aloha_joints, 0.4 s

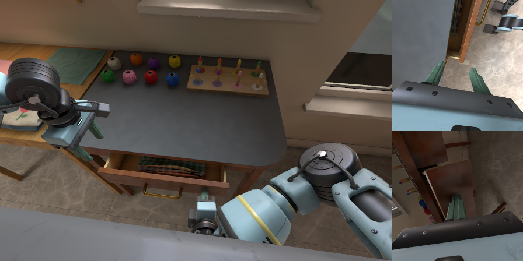R joints 94 2 -129 117 2 -107 38, 357 1 690, 82 7 -57, -57 -3 -82, 0. L joints 121 70 -98 126 -94 83 -34, 407 318 843, -1 -1 -100, -100 0 1, 60. Torso joints 361. Base. Head 7 54. Camera 201 9 1252, 58 7 -81, 12 -99 0
[2.109, 1.222, -1.718, 2.193, -1.639, 1.456, -0.598, 0.54, 1.632, 0.039, -2.255, 2.038, 0.038, -1.862, 0.667, 0.00, 0.361, 0.000, 0.000, 0.000, 0.120, 0.950]

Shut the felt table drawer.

[2.108, 1.220, -1.719, 2.190, -1.638, 1.456, -0.600, 0.54, 1.650, 0.053, -2.242, 1.948, 0.026, -1.802, 0.672, 0.00, 0.361, 0.000, 0.000, 0.000, 0.119, 0.950]
